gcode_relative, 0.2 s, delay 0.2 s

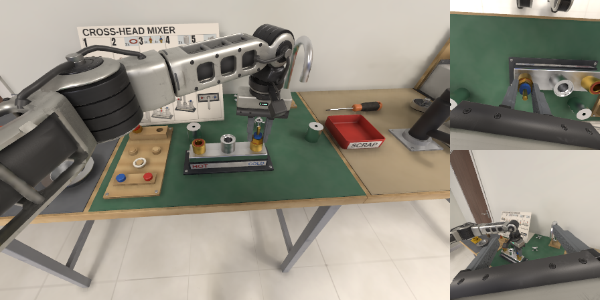R 335 -317 389, 79 62 -7, 62 -78 11, 110. L 498 -91 84, 0 0 -100, 14 99 0, 27. Base. Head -1 44. Camera 122 -2 400, 72 -1 -69, -2 -100 0

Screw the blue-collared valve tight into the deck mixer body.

T2 G91 G1 X0.4 Y-0.1 Z0.0 A0.0 B0.0 C0.0 S42.2
